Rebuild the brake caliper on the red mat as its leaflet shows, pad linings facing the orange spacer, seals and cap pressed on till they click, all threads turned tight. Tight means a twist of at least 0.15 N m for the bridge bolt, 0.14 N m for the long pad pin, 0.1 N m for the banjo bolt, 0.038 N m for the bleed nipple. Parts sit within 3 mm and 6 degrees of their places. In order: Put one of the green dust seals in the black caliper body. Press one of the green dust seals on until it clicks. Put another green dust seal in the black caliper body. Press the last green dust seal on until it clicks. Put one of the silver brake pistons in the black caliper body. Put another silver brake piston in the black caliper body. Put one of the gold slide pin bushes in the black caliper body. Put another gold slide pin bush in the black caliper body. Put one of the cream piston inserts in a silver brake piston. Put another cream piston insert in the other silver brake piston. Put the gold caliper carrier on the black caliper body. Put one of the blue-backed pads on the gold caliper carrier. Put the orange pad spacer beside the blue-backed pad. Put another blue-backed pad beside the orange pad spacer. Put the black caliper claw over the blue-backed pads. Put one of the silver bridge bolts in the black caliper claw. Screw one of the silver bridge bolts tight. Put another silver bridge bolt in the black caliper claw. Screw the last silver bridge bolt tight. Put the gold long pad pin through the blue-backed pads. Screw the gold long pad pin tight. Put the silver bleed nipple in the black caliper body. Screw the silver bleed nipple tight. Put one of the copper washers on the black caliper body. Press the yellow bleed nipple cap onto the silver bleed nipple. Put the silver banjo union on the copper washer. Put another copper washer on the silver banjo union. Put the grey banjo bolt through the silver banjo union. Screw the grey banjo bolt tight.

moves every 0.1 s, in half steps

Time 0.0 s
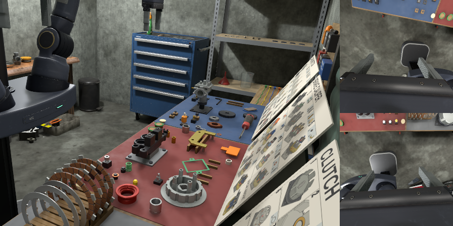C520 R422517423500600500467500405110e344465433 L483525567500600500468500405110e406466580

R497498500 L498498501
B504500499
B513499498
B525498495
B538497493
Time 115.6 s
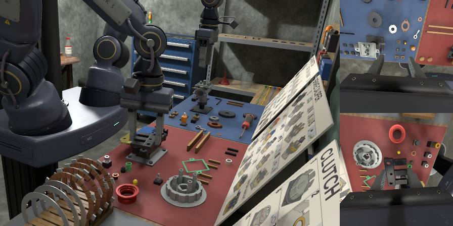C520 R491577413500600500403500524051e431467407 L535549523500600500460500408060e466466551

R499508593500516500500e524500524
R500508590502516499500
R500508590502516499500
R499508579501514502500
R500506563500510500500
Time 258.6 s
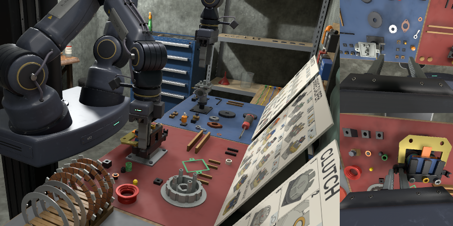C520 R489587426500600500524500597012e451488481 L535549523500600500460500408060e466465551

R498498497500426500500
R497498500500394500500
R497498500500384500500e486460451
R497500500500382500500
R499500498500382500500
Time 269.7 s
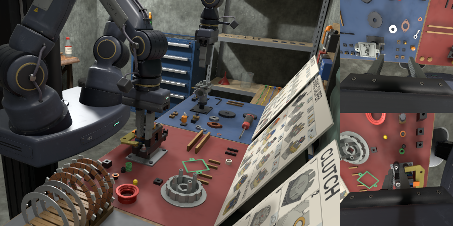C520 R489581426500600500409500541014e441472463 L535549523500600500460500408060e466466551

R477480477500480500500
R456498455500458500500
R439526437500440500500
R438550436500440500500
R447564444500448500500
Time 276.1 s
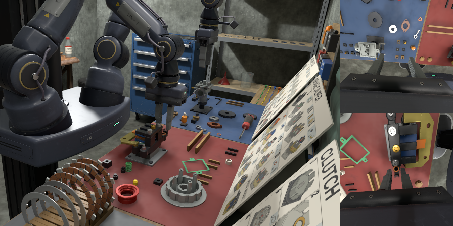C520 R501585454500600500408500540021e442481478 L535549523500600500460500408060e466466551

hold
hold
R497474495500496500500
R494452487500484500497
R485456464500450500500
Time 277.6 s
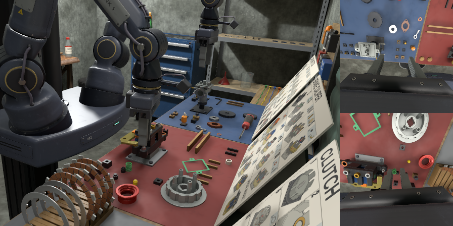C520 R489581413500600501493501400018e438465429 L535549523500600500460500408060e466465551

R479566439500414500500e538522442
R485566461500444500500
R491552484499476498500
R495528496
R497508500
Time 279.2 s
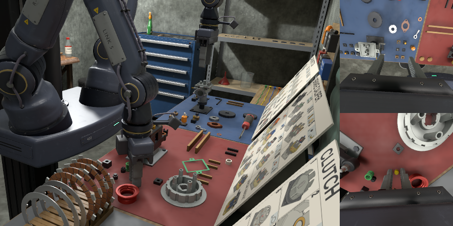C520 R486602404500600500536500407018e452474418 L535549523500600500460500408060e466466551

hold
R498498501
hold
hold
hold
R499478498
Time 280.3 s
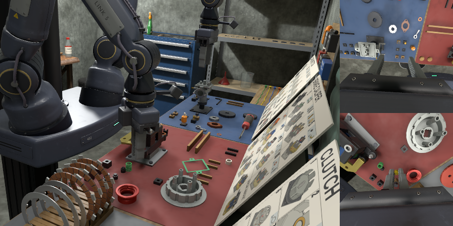C520 R487583410500600501554500416010e436466420 L535549523500600500460500408060e466466551

R510464581498414501500e478490513
R509486579500418500500e499496513
R505512553502444499500e517502510
R500530524502476499500e527508508
R499524506500494500500
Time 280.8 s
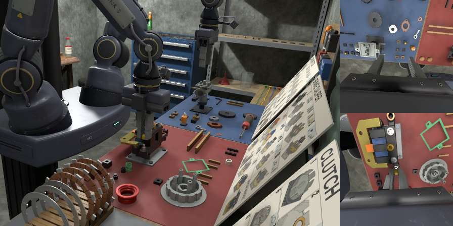C520 R489581426500600500591500459010e437465423 L535549523500600500460500408060e466465551

hold
hold
hold
hold
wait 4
R497500500
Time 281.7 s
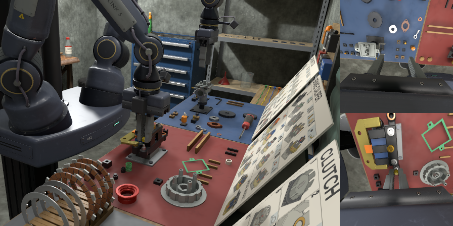C520 R489583426500600500592500460010e438466424 L535549523500600500460500408060e466465551

R497504500
R497508500
R497510500
R497510500
R498510501
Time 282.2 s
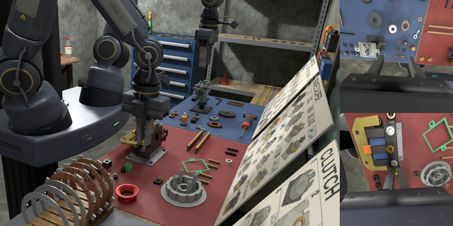C520 R489586426500600500592500460010e439466424 L535549523500600500460500408060e466465551

R498510501
R497510500
R497512500502500499500
R497512500
hold
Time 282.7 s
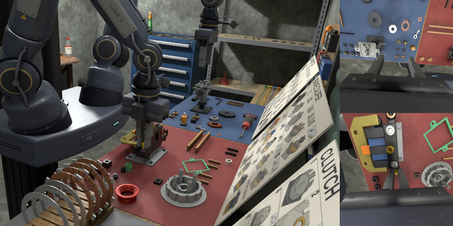C520 R489587426500600500592500460010e441467424 L535549523500600500460500408060e466465551

hold
R499500498
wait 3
R497498500
hold
hold
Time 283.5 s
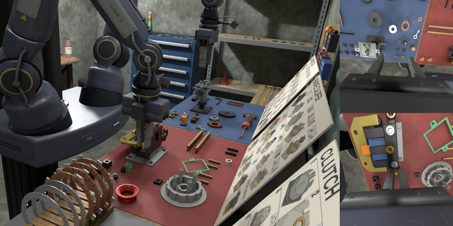C520 R489587426500600500592500460010e441467423 L535549523500600500460500408060e466466551

hold
hold
R497498500500500500510
R497498500500500500506
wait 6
R500494500
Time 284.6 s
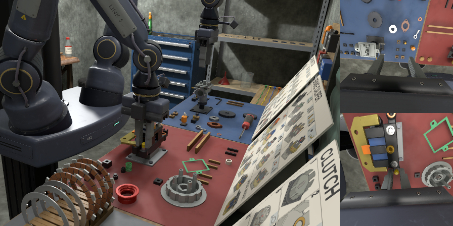C520 R489587426500600500592500460016e441467423 L535549523500600500460500408060e466465551

R498482501
R497472500
R497466500
R497470500
R497484500
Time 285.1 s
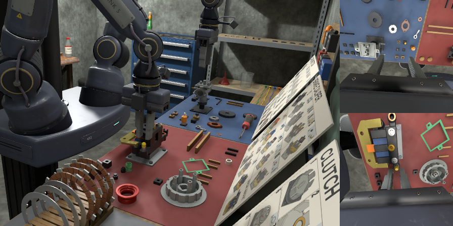C520 R489580426500600500592500460016e435465422 L535549523500600500460500408060e466465551

hold
hold
hold
R494480487500508500500 L496520483500508500467
R487462470500518500500 L495546465500516500500
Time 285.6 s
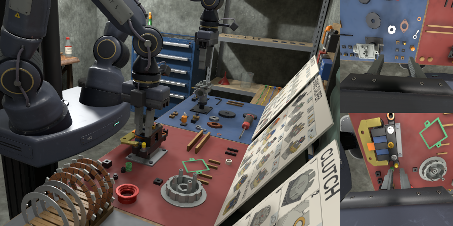C520 R489577424500600500590500456016e433464422 L535553521500600500457500410060e467466551

R475458439500536500500 L492574447500524500500
R464462413500552500500 L491592435500528500500
R456462399500562500500 L490600426500532500500
R458462398500562500500 L491598428499532498500
R457462396500562500500 L492604440499528498500
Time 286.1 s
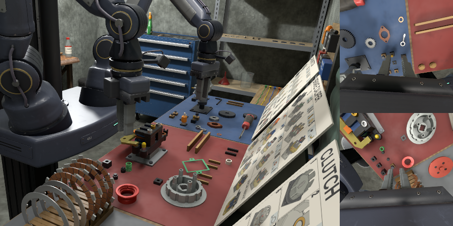C520 R479567400501600501557500418016e417463414 L534578503499600500434500425027e485470544

R456464399498562501500 L494602453499522498500
R458464398498562501500 L495586472499514498500
R457462396498564501500 L498564490
R457462396498564501500 L499532498
R457462400500560500500 L498508501
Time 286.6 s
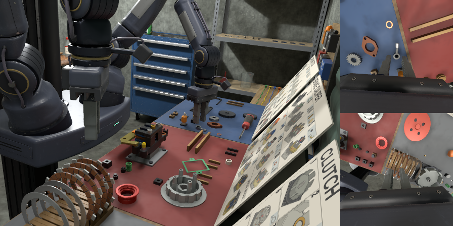C520 R468557372500600500502500400016e408463409 L533596498500600500428500431027e500477537

R459464402500560500500e514500500
R461466405500558500500
R471472427498544501500
R476480448498532501500
R486488473498518501500
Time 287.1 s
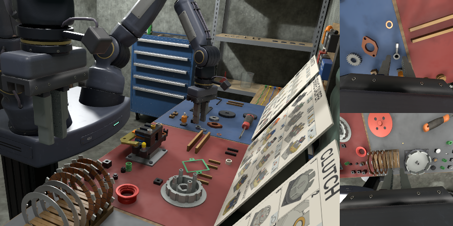C520 R460550352500600500462500408016e412464408 L533596498500600500428500431027e500477537

hold
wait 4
R500500503
hold
hold
hold
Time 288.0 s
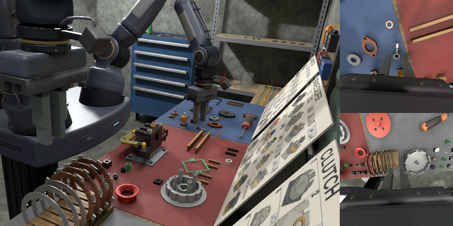C520 R460550351500600500460500409016e413464408 L533596498500600500428500431027e499477537

L498510501500496500500
L497522502500490500500
L497528502500490500500
L498524501500490500500
L498514501
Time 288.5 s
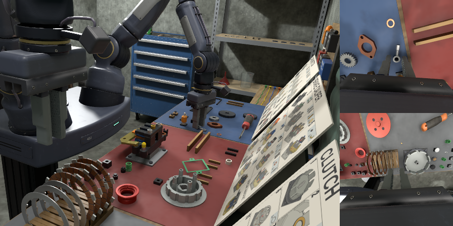C520 R460550351500600500460500409016e413464408 L533601498500600500433500426027e503479534

hold
R497498502
L497498502500500500483
hold
hold
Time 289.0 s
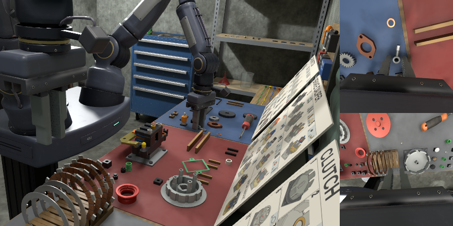C520 R460550352500600500460500409016e412464408 L533602498500600500434500425021e503480534

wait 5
L497500500
hold
hold
hold
L498472501
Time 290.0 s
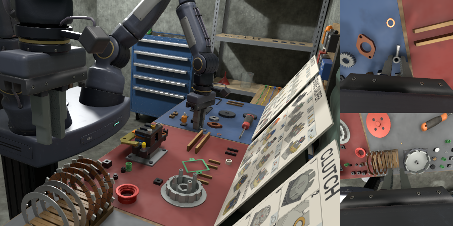C520 R460550352500600500460500409016e412464408 L533602498500600500434500425018e503480534

L496442498500496500500
L486416480500476500500
L470410460500450500500
L454434437500424500500
L442462421500404500500
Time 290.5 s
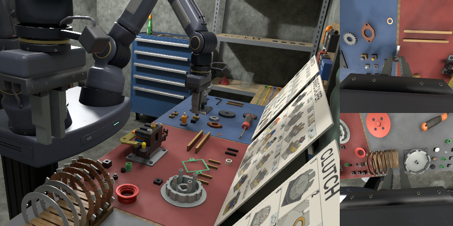C520 R460549352500600500460500409016e412464408 L528584492500600500455500411018e490471534

L438478414500394500500
L435482414498392501500e483490448
L434482412498392501500e482492447
L437484413498392501500
L438492414498392501500
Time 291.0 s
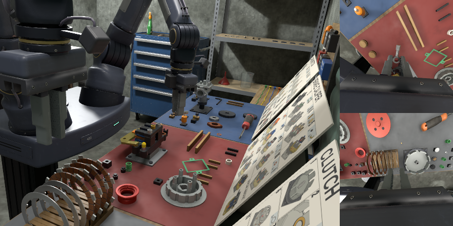C520 R460550352500600500460500409016e412464408 L510578466500600500559500419018e484468519

L442504421498400501500
L459524445500430500500
L480540478500466500500
L494532495
L498512501497496500500
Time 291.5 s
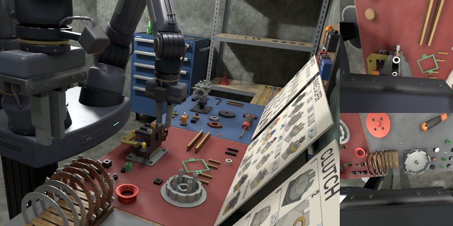C520 R460550351500600500460500409016e412464408 L501584453500600501591501460018e481469504

hold
hold
L500508503
L500516503502500499500
L501520504
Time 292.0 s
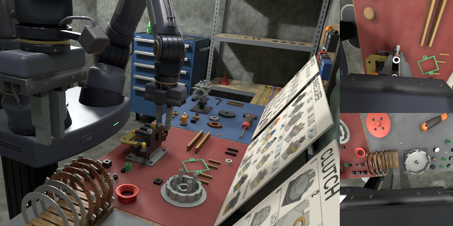C520 R460550351500600500460500409016e412464408 L501586453500600500592500461018e482470503

L500518503
hold
R500498503
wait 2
L500500503500500500510
L500500503500500500505
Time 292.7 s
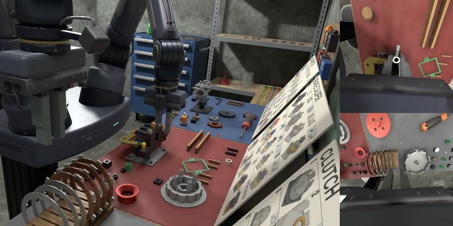C520 R460550351500600500460500409016e413464408 L501589454500600501592500461018e482471501

hold
hold
hold
hold
L498490501
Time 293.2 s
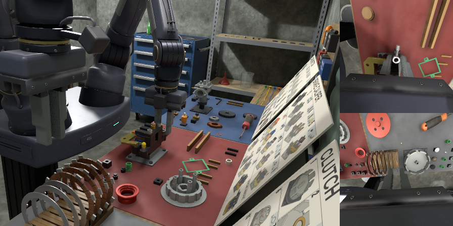C520 R460550351500600500460500409016e413464408 L501589454500600501592500461023e483471501

L498478501
L498468501
L500468503
L500476503
hold
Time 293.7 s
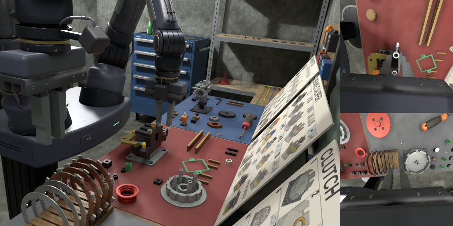C520 R460550351500600500460500409016e413464408 L501582454500600501592500461023e480468505

hold
hold
L509480509500514500500
L520464518500530500500
L543476534500560500500
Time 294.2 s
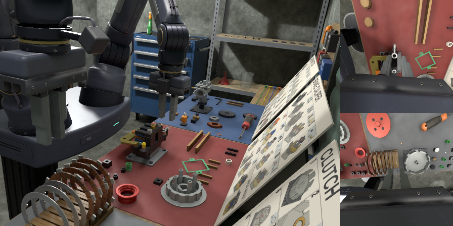C520 R460550351500600500460500409016e413464408 L504577456500600501584500446023e481468509

L564498546500586500500
L574510553500600500500
L574512553500604500500
L574512553500604500500
L571512553500602500500
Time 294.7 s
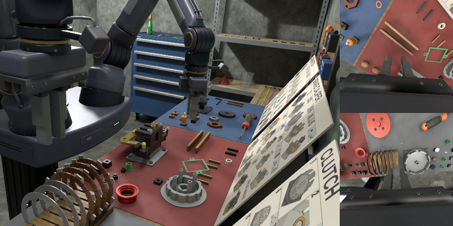C520 R460550351500600500460500409016e412464408 L524580469500600500507500400023e492471520

L572512555500604500500
L574512553499604498500e541528545
L574512553499604498500e541532545
L571516553502600499500e541532537
L566536549502594499500
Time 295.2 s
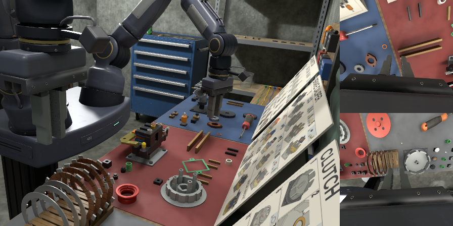C520 R460549352500600500460500409016e412464408 L544584484500600500423500436023e502479532

L557556543502582499500
L534560528500552500500
L512550511499522498500
L501528502
L498508501
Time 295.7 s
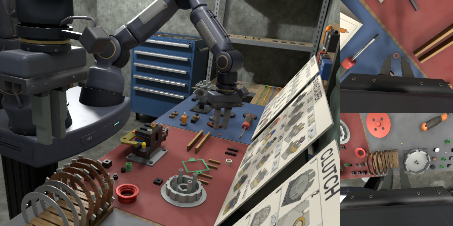C520 R460550352500600500460500409016e412464408 L551597488500600500407500464023e511488534

hold
hold
L498514501
L498528504
L498524504
L498514501
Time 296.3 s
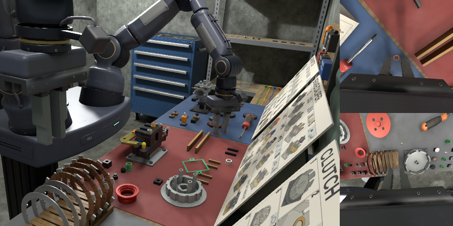C520 R460550352500600500460500409016e412464408 L550601489500600500407500464023e513489533

L498510501
L497508502
L498504501
L498504501501500502497
hold
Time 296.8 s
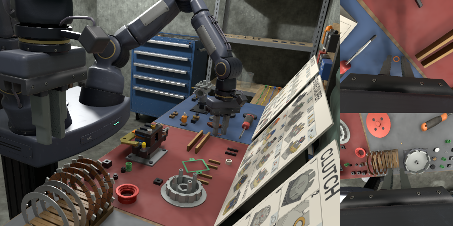C520 R460550352500600500460500409016e413464408 L550602488500600500407500464023e514490533

hold
hold
L497504502500500500497
hold
L497504502500500500497
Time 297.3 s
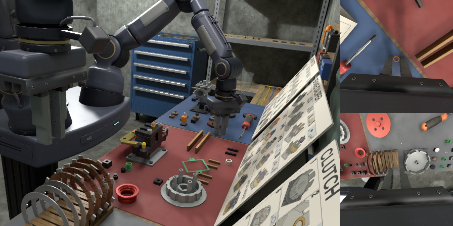C520 R460550352500600500460500409016e413464408 L550602488500600500407500464017e514490533

hold
hold
hold
L497476502
L494444499500502500500
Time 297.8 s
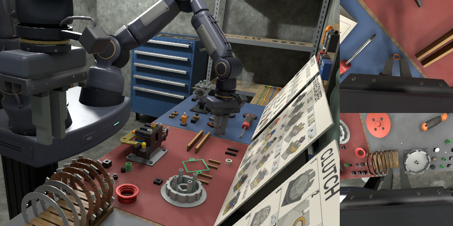C520 R460550352500600500460500409016e413464408 L550601489500600500407500464015e513489533

L480414485499510498500
L458406471500518500500
L430430452500532500500
L407462436500542500500
L398478430500546500500
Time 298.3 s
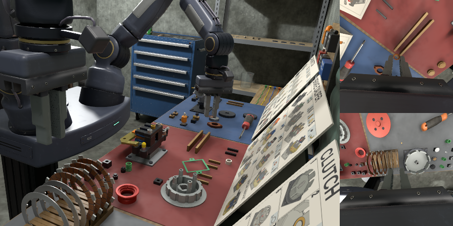C520 R460550352500600500460500409016e412464408 L536582478500600500401500485015e502479533

L396480428500546500500
L395480427501548502500
L394482428501548502500e499498464
L399494432498546501500
L413508441498538501500
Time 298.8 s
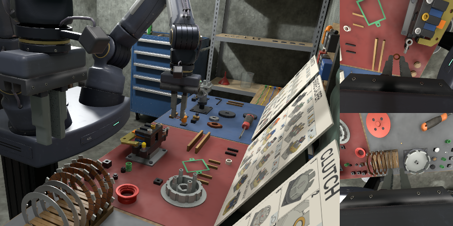C520 R460550351500600500460500409016e413464408 L512578461501600501403500525015e500477524

L442530462500526500500
L473544482500512500500
L492530499
L497510502498500501500
hold
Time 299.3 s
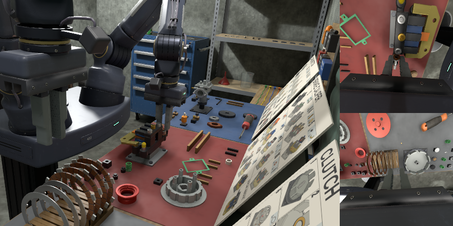C520 R460550351500600500460500408016e413464408 L501586453500600501408500540015e503480516

hold
hold
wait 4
L503504508
L505508514
L504506512
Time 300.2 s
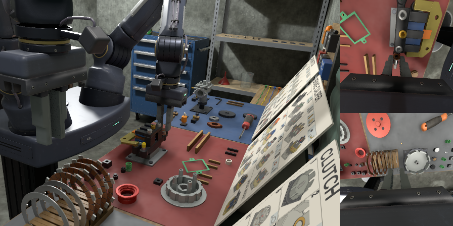C520 R460550351500600500460500409016e413464408 L502587455500600500408500540015e503480517

L501502504
hold
hold
L500498503500500500506
hold
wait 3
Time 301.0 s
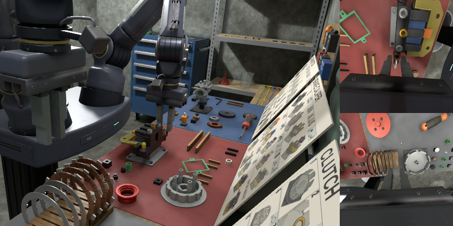C520 R460550351500600500460500409016e413464408 L502587455500600500408500540021e503480517

hold
L498498501
L498488501
L498478501
L500474503
L498476501
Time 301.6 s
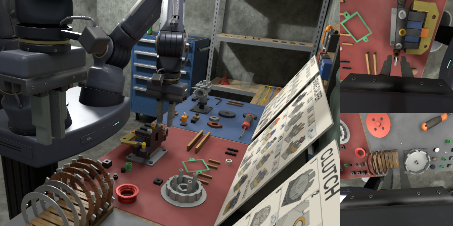C520 R460550351500600500460500409016e413464408 L502583455500600500408500540021e502478518

L498484501
hold
hold
R505510528500500500505 L507480520500490500500
R510526556 L517462539500476500500
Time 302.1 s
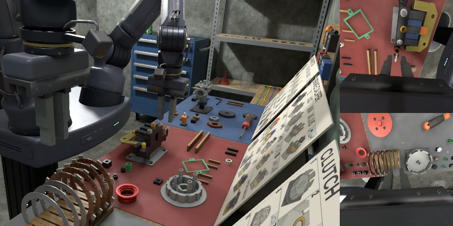C520 R461551355500600500460500409016e412464408 L503579457500600500406500535021e500477521

R515540587500498500500 L532452570500454500500
R521550607 L545452596500436500500
R524552615 L549454609500430500500
R522554616 L552456610500430500500
R522558616 L553454612500428500500
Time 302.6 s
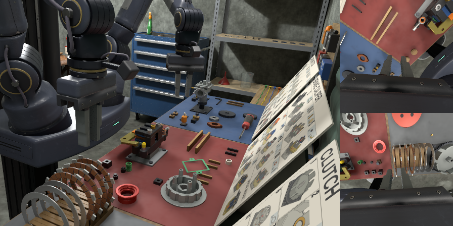C520 R467566384499600500460500408021e407463410 L516566483500600500403500477021e484469541

R521560610502498499500 L551454608500428500500
R518578592 L552454610500428500500
R510592564e598504536 L551454608501430502500
R504586534 L551454608501430502500
R501566512 L549456605502432499500
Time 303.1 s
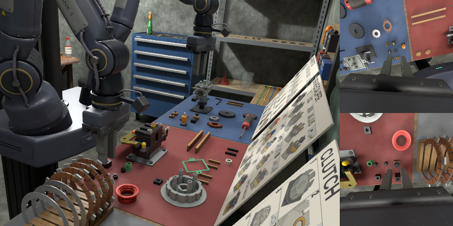C520 R470587402499600500461500408021e427463417 L530554513499600499439499421021e469466550

R499536498 L538464583502444499500
L527474559503460500500
L513486530503480500500
R498498501
hold
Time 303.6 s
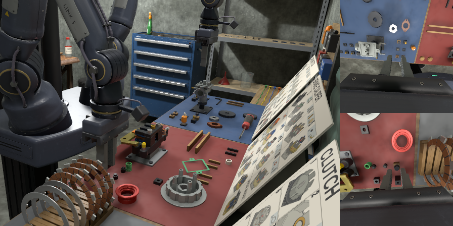C520 R470590401500600500461500408021e432465417 L535549523500600500460500408021e466466551

L497498500
R499500498 L497498500499500498500
R499510498499502498500
R497522500 L497500500500500500500
R497526500500502500500
